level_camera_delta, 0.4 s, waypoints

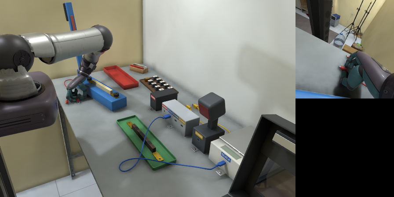R -354 585 1104, 14 96 -24, -87 0 -50, 2, tips 18 31 106, 18 63 108, 6 33 85, -10 40 66, -21 40 59. Base. Camera 583, 0 46 89, 100 0 0

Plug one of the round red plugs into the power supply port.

R501502500500500500499t500499500i500500500m501501505r500500499l500500500 B500500500
